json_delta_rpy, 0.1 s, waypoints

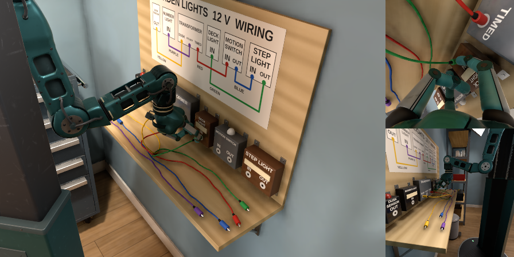R 317 -324 75, 35 -53 -77, 43 -64 63, 35, tips 0 30 106, 21 12 152, -21 12 152. Base. Camera -538 -442 690, 82 11 -56, 15 -99 3

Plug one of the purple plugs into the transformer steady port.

{"arm": {"position": {"x": -105.3, "y": -12.6, "z": 12.0}, "rotation": {"roll": -0.3, "pitch": -0.1, "yaw": -27.7}, "grip": 0.23, "thumb": {"thumb_x": 0.0, "thumb_y": -0.2, "thumb_z": -0.2}, "index": {"index_x": 0.3, "index_y": 0.2, "index_z": 0.2}, "middle": {"middle_x": -0.1, "middle_y": -0.4, "middle_z": 0.0}}, "base": {"forward": 0.5, "left": 0.0, "turn_left": 0.0}}
